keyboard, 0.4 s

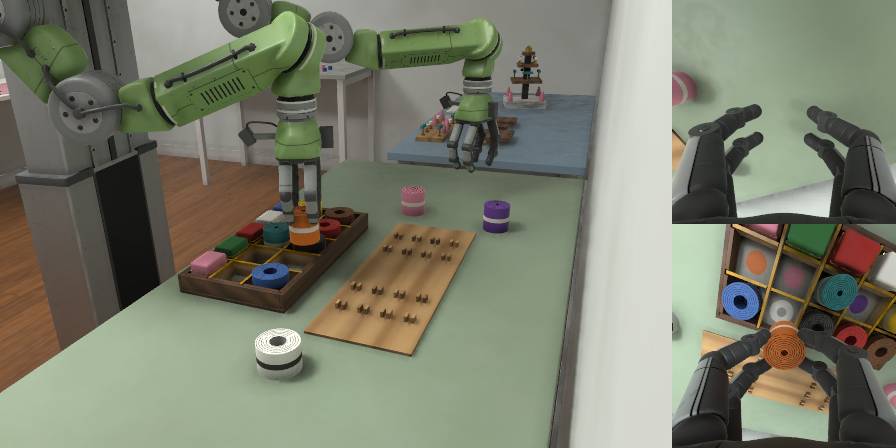R -64 323 851, 0 100 0, 4 0 100, 28, tips 19 -22 146, 18 23 146, -18 23 146, -18 -22 146. L 291 360 1224, 0 100 0, 73 0 68, 50, tips 18 33 146, 18 -33 146, -18 -33 147, -18 33 147. Base. Camera 439, -1 38 93, 100 3 0

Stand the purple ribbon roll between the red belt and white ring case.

R> x15 B -19 32 -12.8
